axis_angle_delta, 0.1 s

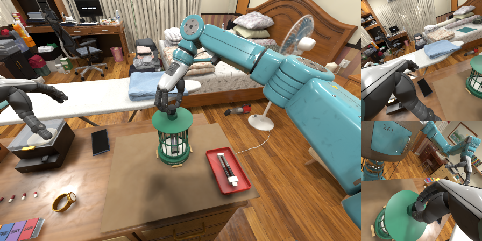R 530 -114 251, -1 0 -100, -42 91 0, 27, tips 15 25 125, 24 67 126, 6 68 125. L 511 181 302, 2 -39 -92, -100 -4 0, 96, tips 14 27 114, 21 -121 115, 4 -122 116. Base. Head -17 42. Camera 153 -25 536, 71 -22 -67, -30 -95 0

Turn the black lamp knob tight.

right position: 0.0 0.0 -0.1; rotation: 0.00 0.00 -1.00 2.5; gripper: 1.2; thumb: 0.0 -0.1 0.0; index: 0.0 0.0 0.0; middle: 0.0 -0.4 0.0
left position: 0.0 0.0 0.0; gripper: 9.6; thumb: 0.1 0.0 0.0; index: 0.0 0.1 0.0; middle: 0.0 0.0 0.0
base: 0.0 0.0 0.0
head: 0.1 0.0
